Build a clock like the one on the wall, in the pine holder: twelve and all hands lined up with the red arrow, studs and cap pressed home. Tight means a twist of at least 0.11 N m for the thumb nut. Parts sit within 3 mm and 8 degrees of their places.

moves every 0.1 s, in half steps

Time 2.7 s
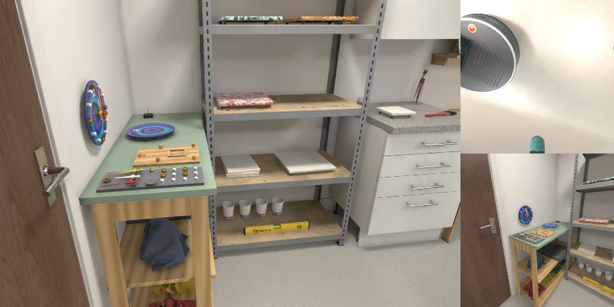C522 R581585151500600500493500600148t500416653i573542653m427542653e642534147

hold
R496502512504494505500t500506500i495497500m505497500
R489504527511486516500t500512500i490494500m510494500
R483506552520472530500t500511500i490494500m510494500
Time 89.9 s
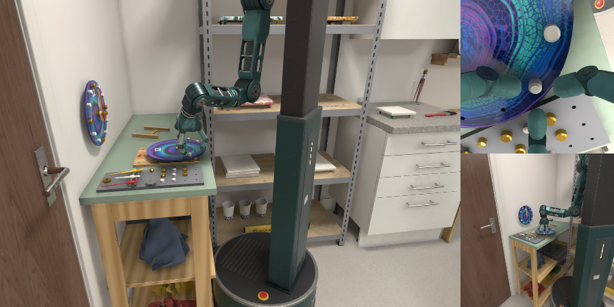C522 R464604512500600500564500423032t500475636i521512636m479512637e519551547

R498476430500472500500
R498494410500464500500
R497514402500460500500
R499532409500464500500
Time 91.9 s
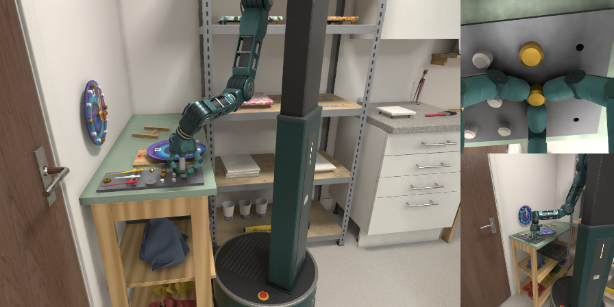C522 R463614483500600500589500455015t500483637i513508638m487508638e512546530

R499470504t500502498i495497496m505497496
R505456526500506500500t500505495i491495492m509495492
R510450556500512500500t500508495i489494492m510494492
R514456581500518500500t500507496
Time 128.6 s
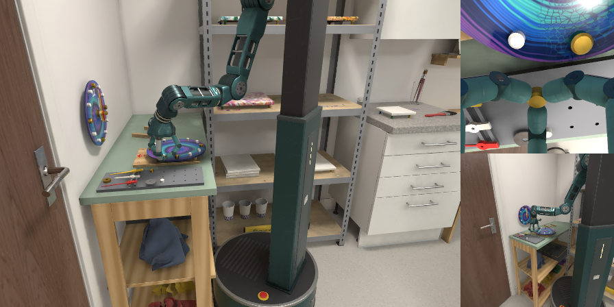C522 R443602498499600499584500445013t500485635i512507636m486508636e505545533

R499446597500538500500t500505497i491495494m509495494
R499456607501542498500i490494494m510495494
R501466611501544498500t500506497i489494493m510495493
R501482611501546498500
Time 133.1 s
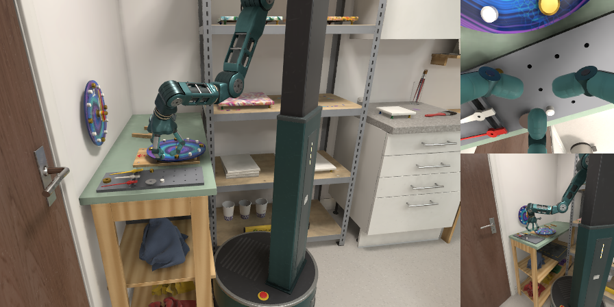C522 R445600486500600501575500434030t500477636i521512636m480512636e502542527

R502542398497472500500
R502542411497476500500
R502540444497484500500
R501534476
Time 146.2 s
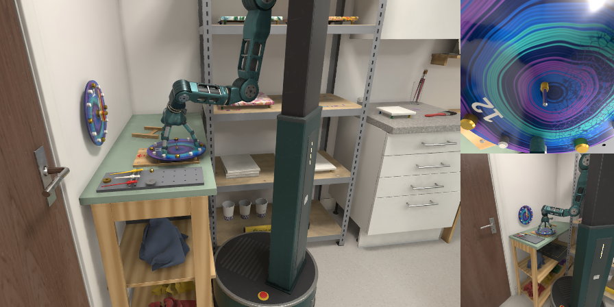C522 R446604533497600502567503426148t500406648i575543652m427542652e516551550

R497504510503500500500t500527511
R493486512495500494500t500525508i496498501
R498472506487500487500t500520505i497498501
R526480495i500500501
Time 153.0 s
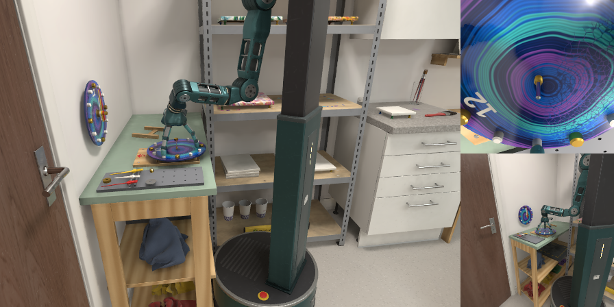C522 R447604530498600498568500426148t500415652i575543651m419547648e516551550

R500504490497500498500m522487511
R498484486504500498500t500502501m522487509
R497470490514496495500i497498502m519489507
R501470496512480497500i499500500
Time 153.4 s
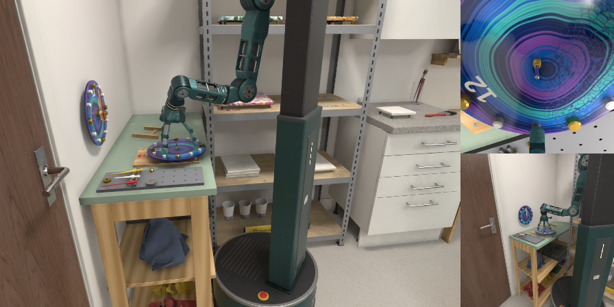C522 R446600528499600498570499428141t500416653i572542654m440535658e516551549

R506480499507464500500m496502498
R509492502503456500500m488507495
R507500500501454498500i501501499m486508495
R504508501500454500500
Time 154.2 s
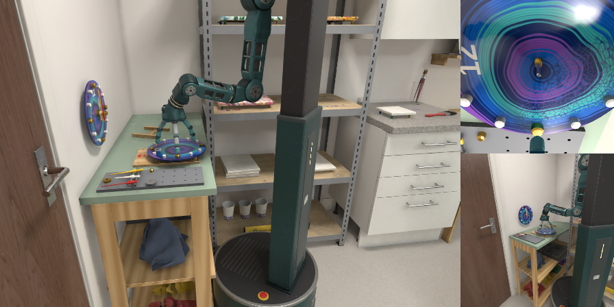C522 R448599528500600500595500470148t500416653i573542652m427542653e522552553

R502516504490500500500
R502530507484498498500
R503534510496498499500
R502532514513500503500
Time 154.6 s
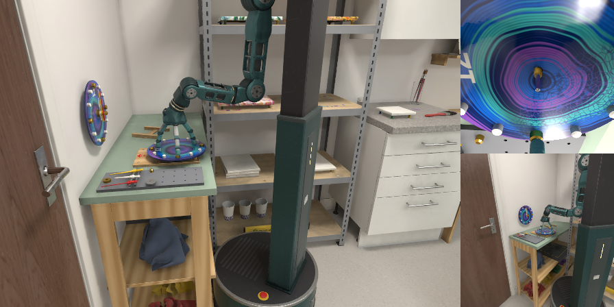C522 R448604529500600495596498471148t500416653i574543652m423545650e524552555

R505536514522500504500
R506542512522500504500t500499500m508496504
R507542508i498499501m512493506
R506540502m516491509
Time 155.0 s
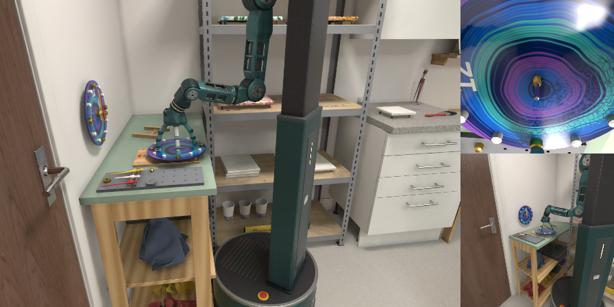C522 R448604531499600498596501471148t500415653i575543651m416548646e524552555

R505524496505500496500i497498502m518490510
R507506490495500496500t500501500i496498502m520489510
R507486488503502500500i495497503m520489509
R500472493513500503500t500504501i494497503m517490507
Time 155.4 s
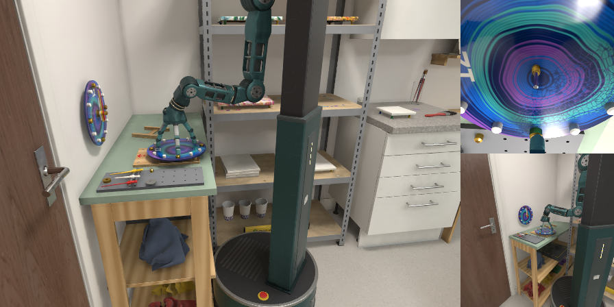C522 R448602529501600495596498471148t500415653i573542653m432539655e524552555

R481476515i498499501
R467492533506498502500t500500499i501500500m500500499
R475500526t500499500i502501499m491505497
Rt500499500m489506496
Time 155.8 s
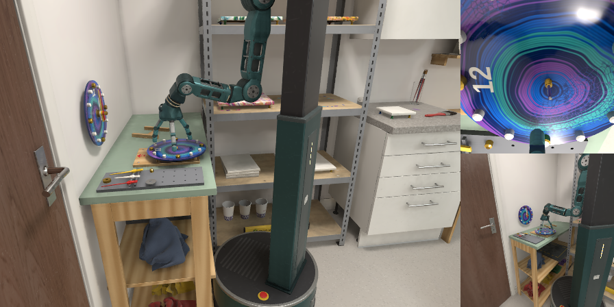C522 R444600533500600499596500472147t500416652i572542653m433539655e521552554

R497500500m492505497
hold
R501502498502500501500
R501514498504502511500
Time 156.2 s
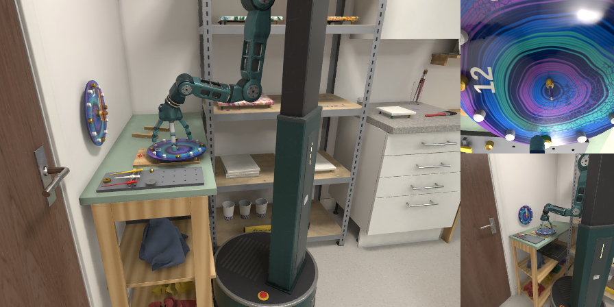C522 R443600533498600500596502472148t500416653i573542653m428542653e521552554

R504526498505504516500
R511532498502502501500
R517532498495500484500
R518536499494500475500
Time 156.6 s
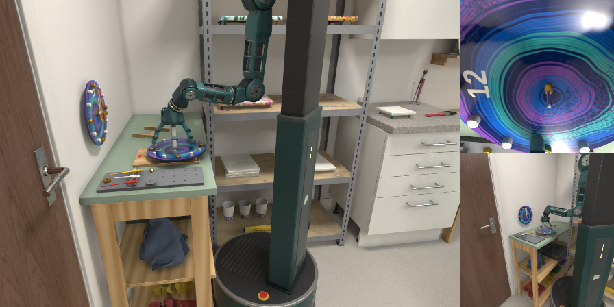C522 R445604532496600500596504471148t500408649i574542652m427542653e523552554

R517542501494500475500t500507503
R514542501495500476500t500512505m500500499
Rt500515506
Rt500518507m499500499
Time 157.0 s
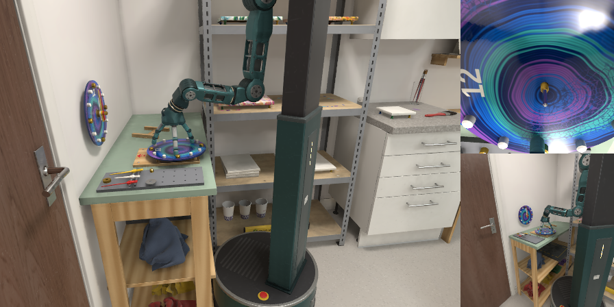C522 R445604532497600501596503471148t500405647i574543652m427542652e523552554

R510538503496502479500t500520508i498499500
R502524504497502490500t500522509
R495506506500500500500t500524509
R491486506499500494500t500522508m501500501
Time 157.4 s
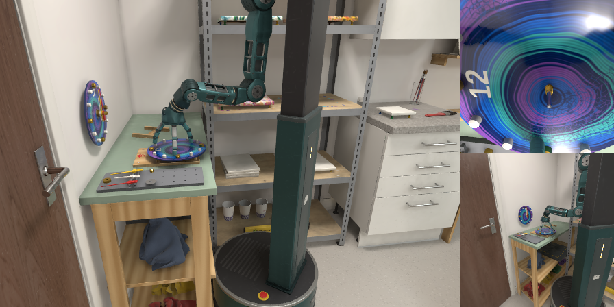C522 R444603533492600503595508471148t500416653i573542652m426543651e525552555

R496474505497500485500t500518506i497498502
R523480510494500485500i500500501
R545492514t500498499
R537500511t500488496
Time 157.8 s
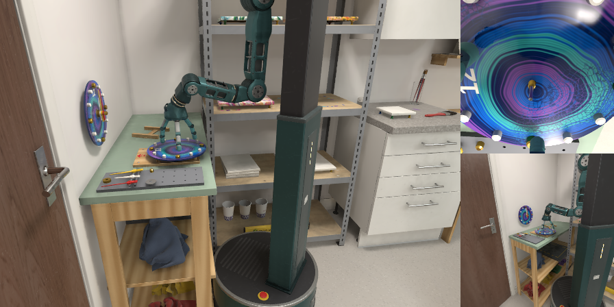C522 R450600535499600500596501471144t500429657i573542653m427542652e526552556

Rt500486495
hold
Rt500495498
hold
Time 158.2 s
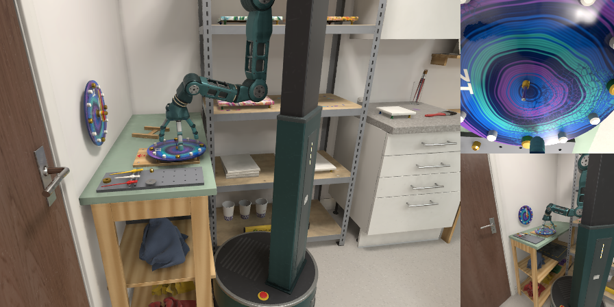C522 R450600535500600500596500471148t500416652i573542653m427542652e527552556

Rt500499500
R503508500504500495500
R502522497510502487500
R498530493
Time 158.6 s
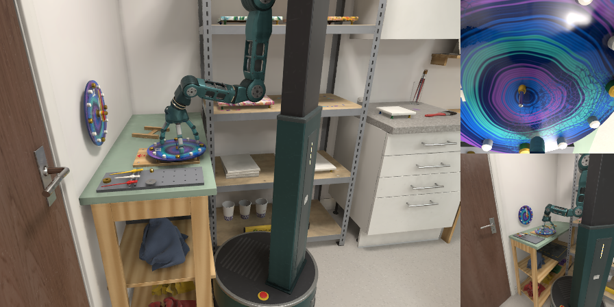C522 R451603535505600504595496470148t500415652i574543652m427542652e525552555

R493528490496502505500
R494530491487502513500
R498536493485500513500i492496503
R502538497486502512500i487493506
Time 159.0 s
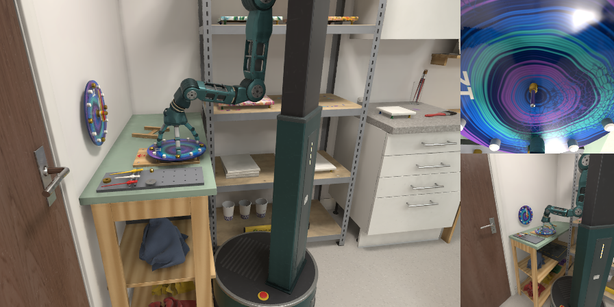C522 R448604533500600501595501470148t500415652i586550644m426543652e524552555

Ri482490509
Ri478487512m501499501
Rt500501501i475486513m502499501
R509526504494502505500t500502501i473484514
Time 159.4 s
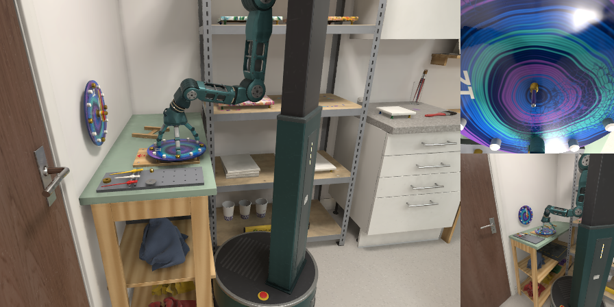C522 R448604533500600501595500470148t500415652i586550644m426543652e524552555

R511512508501502496500i470483514
R512496511501502496500i470482512
R510478510494502505500t500504501i473484509m503498501
R498470509489492512500i478487506
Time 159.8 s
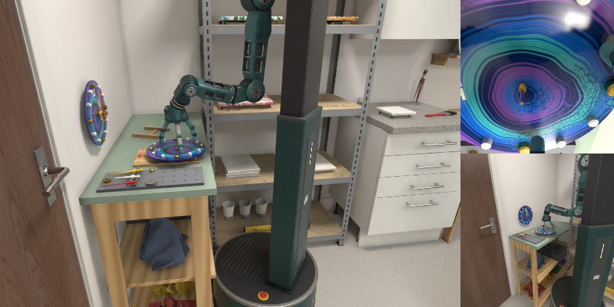C522 R450601535503600502595498470139t500417653i558534657m428542653e524552555

R483478512491478508500t500500499i491495502m501500500
R472492517496470505500t500499500i513507497m499501500
R467504517499466502500i518511495
R473510512499474502500t500499500i517510495
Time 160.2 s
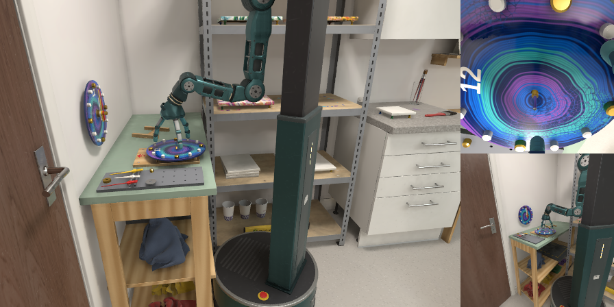C522 R444600538501600500600499492147t500416653i567539655m427542653e524552555

R486506505499488502500i509505496
hold
hold
hold
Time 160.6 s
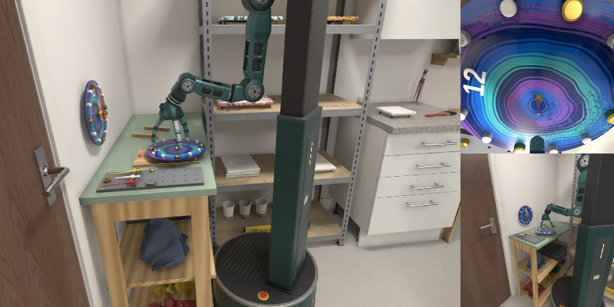C522 R443600538500600500600500495148t500416652i572542653m427542653e524552555

hold
R500510500509500504500
R500520497516502509500
R500526490503502512500
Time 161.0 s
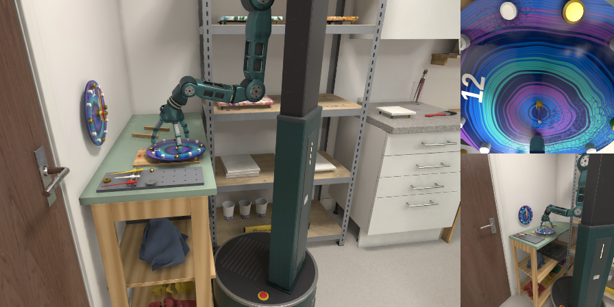C522 R443602538495600506600505495148t500416652i574543652m427542653e525552555

R501528488487500513500
R502534491482500511500
R502540494483500509500i492495505
R504540498484500505500i487492508
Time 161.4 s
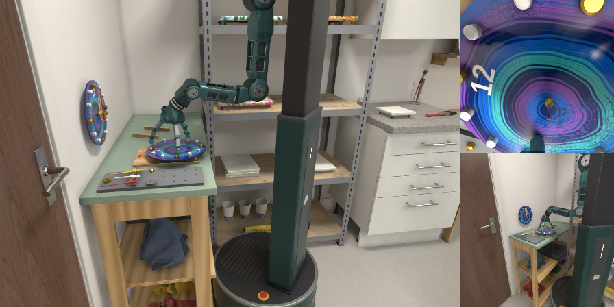C522 R442603535489599501599511495148t500416652i586550645m427542653e527552556

Ri482490510
Ri479488512
R509536504486502505500i476486512m501499500
R511522508496502499500i474485513
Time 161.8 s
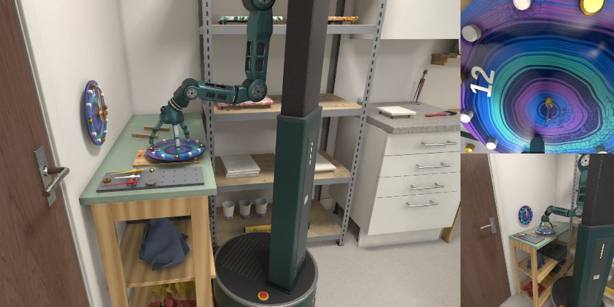C522 R442603536492600503599509495148t500416652i583548647m425543652e526552556

R510506513502502494500i472484512
R506490512494500491500i474485510m503498501
R509478504486500492500i478487507
R543484480487502497500
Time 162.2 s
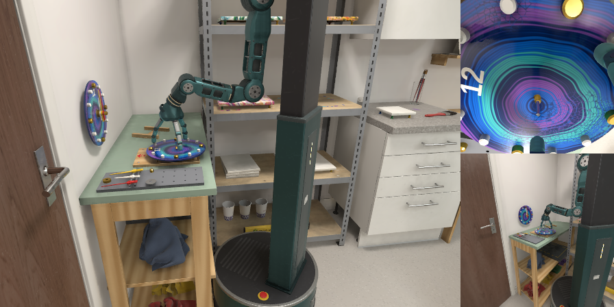C522 R444600538500600503600500495141t500416652i559534658m427542652e524552555

R576496460493500500500i507504498m500500501
R559500469497500500500i516509495m499500500
R520500490i516509494
Ri510506496
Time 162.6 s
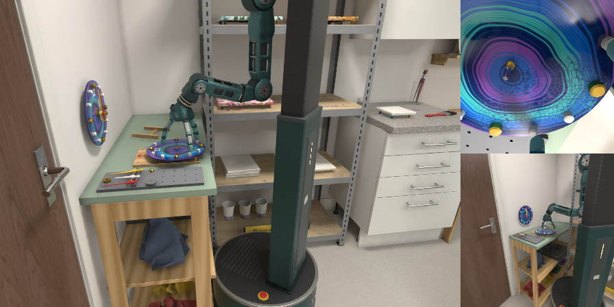C522 R455600532500600500600500494148t500416652i570540654m427542652e532552558

hold
hold
hold
R498508499500502490500
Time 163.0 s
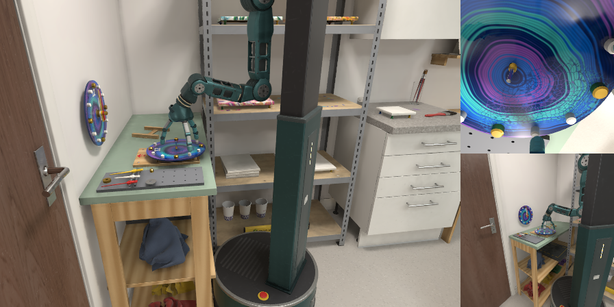C522 R454600532501600500600499494148t500416652i573542653m427542652e532552558

R493518500501502483500
R491524506509502492500
R493528510519500505500
R499532512521500509500
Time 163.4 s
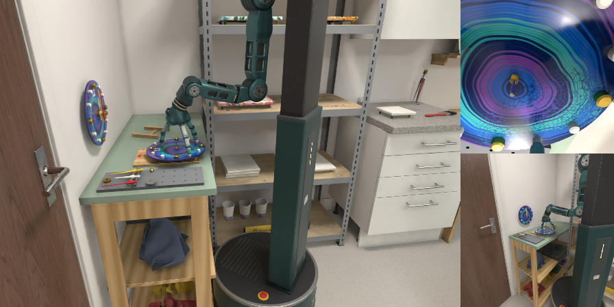C522 R452603533505600505600496494148t500416652i573542653m419547647e527552556

R503538510521500509500m508495505
R505540506521502506500m513493507
Rm517490510
Rm520489511
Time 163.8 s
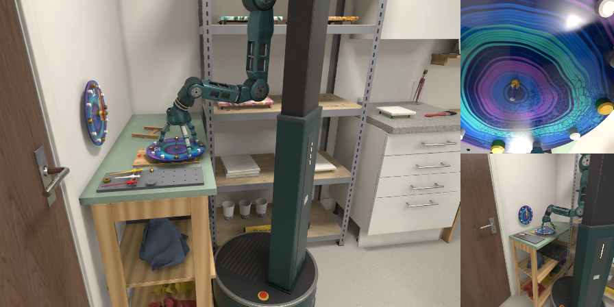C522 R452603534502600505600498494148t500416652i573542653m415549645e528552556

R508536503518504499500m522487512
R508520496509504494500m525486512
R509502492502504491500m526485512
R506486492500502503500m524486510
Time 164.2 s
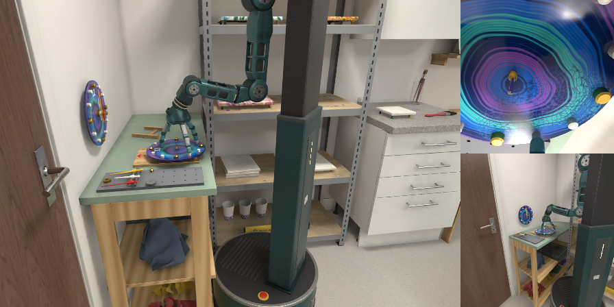C522 R453603533507600499600493493148t500414652i573542653m425543652e527552556

R498476493502498514500t500502501m520489507
R462484491502480514500m511494503
R430496487502464507500m491505496
R444500490503472502500m485509494
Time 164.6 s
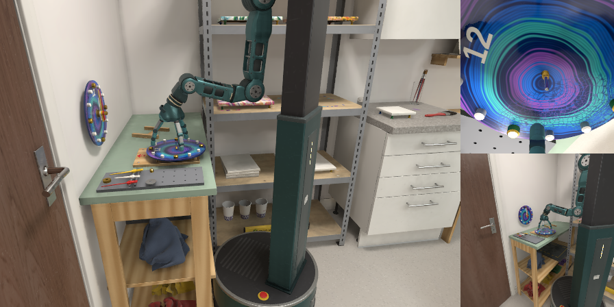C522 R444600530500600499599500510143t500416653i573542653m439535657e523552555

R476502495m485509494
hold
hold
hold
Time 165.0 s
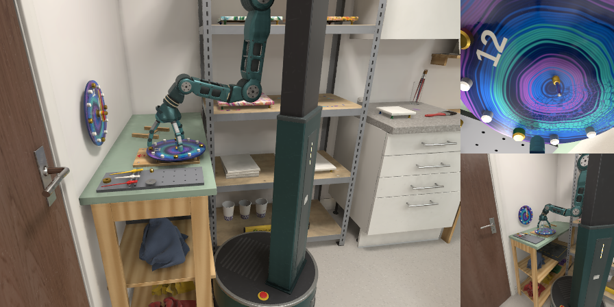C522 R442600530500600500599500512148t500416653i573542653m428542653e521552554

hold
hold
R500502500
hold
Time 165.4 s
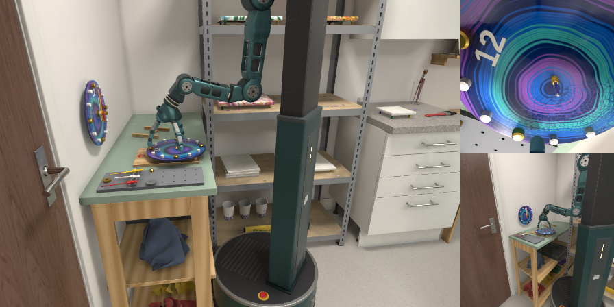C522 R443600530500600500599500512148t500416653i573542653m427542652e522552554

hold
hold
R504514501500502510500
R507528500498502516500
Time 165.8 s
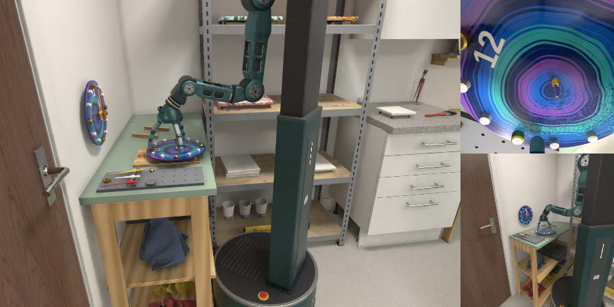C522 R443601530497600500599503511148t500416653i573542653m427542652e524552555

R513532503499500504500
R516530502501500486500
R518536503503500477500
R518542503502500474500t500506502
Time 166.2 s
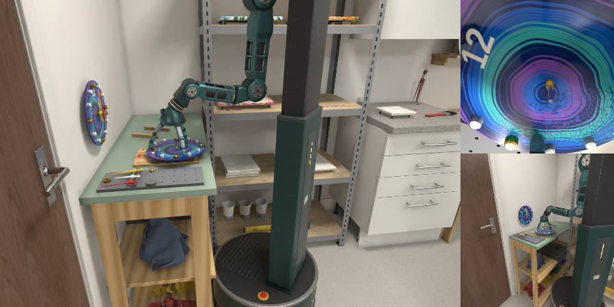C522 R445604530496600500599504511148t500408649i574543652m427542652e525552555

R513544503t500509503
R509540502502500481500t500513505
R502524501502500491500t500515506
R493506500500500500500t500517507
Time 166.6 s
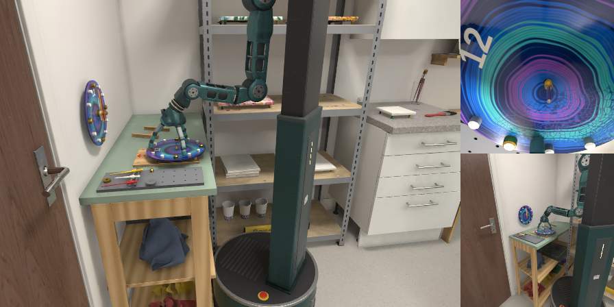C522 R445604530494600500599506511148t500410649i575543652m426543651e526552556

R488486499499500494500t500517507i498499501
R493468500501504486500t500514505i497498501m502499501
R504462505501518488500t500509503i499499500
R513462510499534494500t500497499
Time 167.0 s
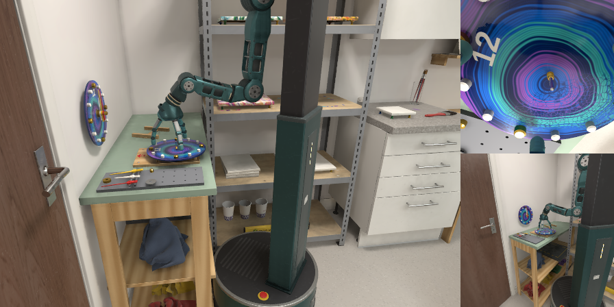C522 R444597530499600500600501501145t500426656i572542653m427542652e523552555

R517466511500542497500t500492497
R516470509501542498500t500491497
R509482504501526498500
R502494501
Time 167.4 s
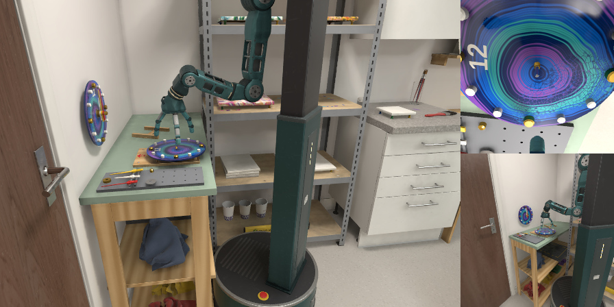C522 R447592532500600500597500477148t500416653i573542652m427542652e523552554

R500500500500500500500
hold
R500502500500500500500
R493514502500506500500
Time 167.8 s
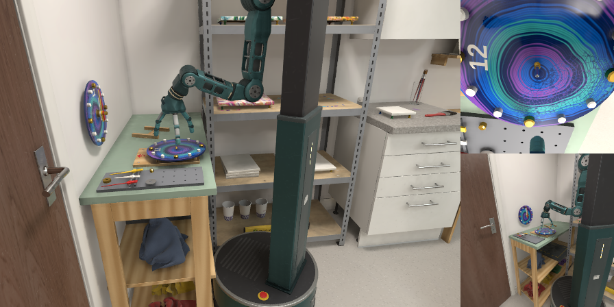C522 R447593532500600500597500477148t500416652i573542652m427542652e523552554

R486528505500512500500
R482536507500516500500
R482534507500514500500
R489518504500508500500
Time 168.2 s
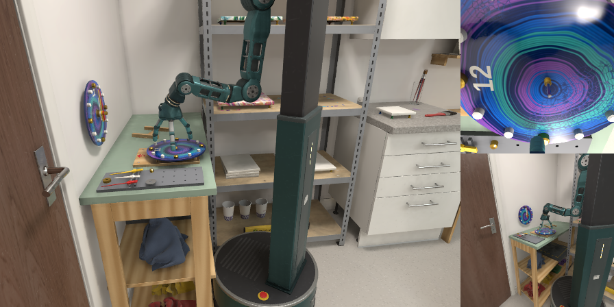C522 R443600533500600500594500467148t500416652i573542652m427542652e521552553

hold
R500500500
hold
R501502498502500501500
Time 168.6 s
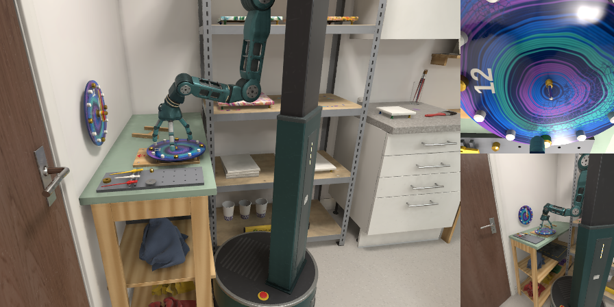C522 R443600533500600500594500466148t500416652i573542652m427542652e520552553

R501514498504500511500
R502528497506502515500
R511530496500502500500
R515530497492500484500
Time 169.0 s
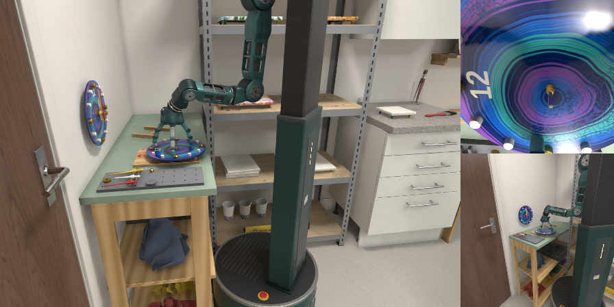C522 R444603533495600501594505466148t500412651i573542652m427542652e523552554

R518536499491500476500
R517542501492500474500t500507503
R513542500494500475500t500511505
Rt500516507i500500501
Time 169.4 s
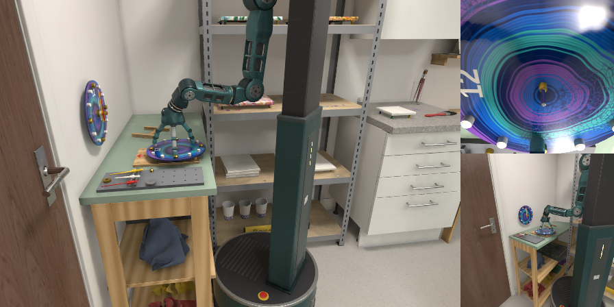C522 R446604532498600500594502466148t500404647i573542652m427542652e522552553

Rt500519508
R508538503493500480500t500521509
R502524504497500490500t500523509
R494506505503500500500t500524509i498499501
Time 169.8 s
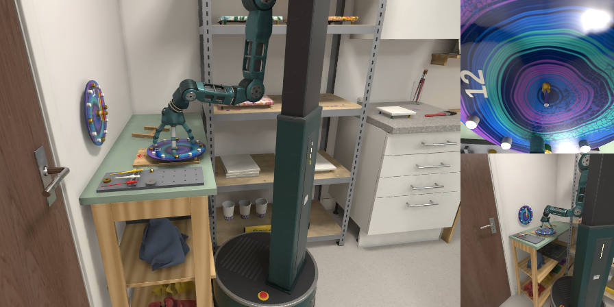C522 R445604532495600501594505465148t500409650i575543652m427542652e523552554

R491486506499498494500t500522508
R494470505494502485500t500518506m501500501
R499470504493520487500t500510503
R502480507496536495500t500494498
